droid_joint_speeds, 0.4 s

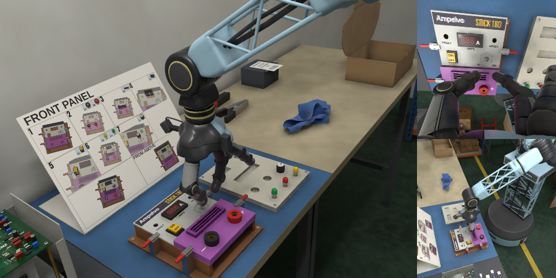R joints -44 61 -52 90 53 57 89, 783 136 106, -1 -3 -100, -41 -91 3, 24, tips 0 -24 176, 30 123 158, 0 23 178, -30 124 157. Torso joints 549. Camera 592 814 621, 23 -85 -48, -97 -22 -7

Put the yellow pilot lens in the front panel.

[0.04, -0.20, -0.01, 0.51, 0.06, -0.24, -0.53, 0.84, 0.000, 0.000, 0.000, 0.000, 0.000, 0.000, 0.000, 0.000, 0.000, 0.000, 0.000, 0.000, -0.001]
